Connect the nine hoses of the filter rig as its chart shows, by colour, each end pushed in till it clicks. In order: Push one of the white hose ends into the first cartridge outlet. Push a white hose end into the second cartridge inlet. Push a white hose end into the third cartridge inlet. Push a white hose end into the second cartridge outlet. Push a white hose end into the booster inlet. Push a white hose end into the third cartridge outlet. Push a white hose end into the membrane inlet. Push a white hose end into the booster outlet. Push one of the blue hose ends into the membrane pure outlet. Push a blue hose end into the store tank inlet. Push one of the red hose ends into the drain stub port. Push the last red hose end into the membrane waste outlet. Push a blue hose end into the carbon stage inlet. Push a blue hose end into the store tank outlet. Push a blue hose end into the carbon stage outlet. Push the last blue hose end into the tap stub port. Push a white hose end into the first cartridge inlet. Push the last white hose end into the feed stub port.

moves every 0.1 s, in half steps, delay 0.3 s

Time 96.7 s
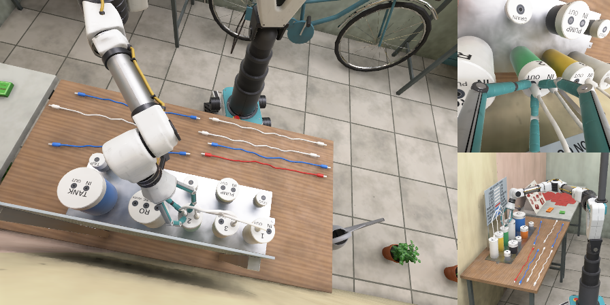C567 R489682275534591476577458451017t500488698i511509698m486510699e441602382

R506468497507496507500t500497501e523484479
R504470499i501500500e521484478
R504478500503498504500
hold
hold
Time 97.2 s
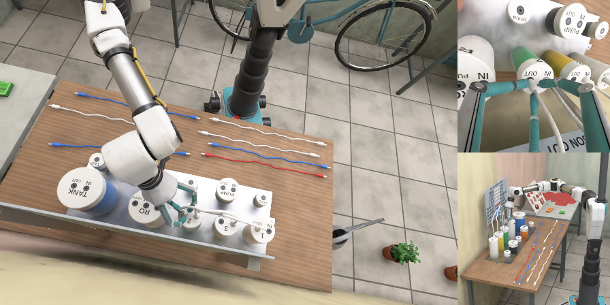C567 R489678275532593480579462452019t500485698i512509698m486509699e443601379

Rt500503501i499497501m503497500
R502498502
Rt500504501i498497501
Rt500498500i496497500m504498500
Ri496497500m504498500
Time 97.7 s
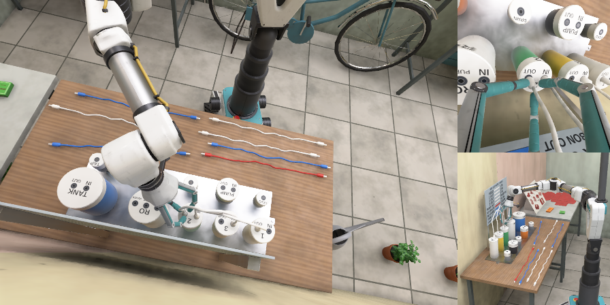C567 R489676275531593481580464452017t500486699i512508699m487508699e444599378

Ri495497500
Ri496498500m504498500
Rt500504499i496498499m503498499
Rt500511496i489494494m511494495
Rt500509497i491495496m509495496
R502500502i491495496
